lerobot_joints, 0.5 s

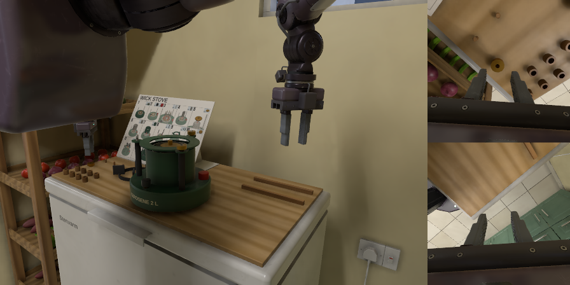R joints 123 59 -129 106 -76 13 86, 459 -319 244, -1 0 -100, 74 -67 -1, 39. L joints 82 52 -108 55 -66 10 41, 535 478 77, 0 0 -100, -81 -58 1, 39. Torso joints 856. Base. Camera -220 -451 407, 86 44 -25, 46 -89 2
{"right_j1.pos": 123.5, "right_j2.pos": 58.7, "right_j3.pos": -129.1, "right_j4.pos": 106.4, "right_j5.pos": -75.9, "right_j6.pos": 13.5, "right_j7.pos": 85.9, "right_grip.pos": 35, "left_j1.pos": 81.6, "left_j2.pos": 52.2, "left_j3.pos": -108.2, "left_j4.pos": 54.7, "left_j5.pos": -66.4, "left_j6.pos": 9.9, "left_j7.pos": 41.0, "left_grip.pos": 36, "t1.pos": 856.5, "forward.pos": 0.0, "left.pos": 0.0, "turn_left.pos": 0.0}

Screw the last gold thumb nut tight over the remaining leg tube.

{"right_j1.pos": 123.5, "right_j2.pos": 58.7, "right_j3.pos": -129.1, "right_j4.pos": 106.5, "right_j5.pos": -75.9, "right_j6.pos": 13.5, "right_j7.pos": 85.9, "right_grip.pos": 35, "left_j1.pos": 77.6, "left_j2.pos": 50.3, "left_j3.pos": -105.7, "left_j4.pos": 50.3, "left_j5.pos": -65.3, "left_j6.pos": 9.3, "left_j7.pos": 50.9, "left_grip.pos": 36, "t1.pos": 856.5, "forward.pos": -0.1, "left.pos": 0.1, "turn_left.pos": 0.0}
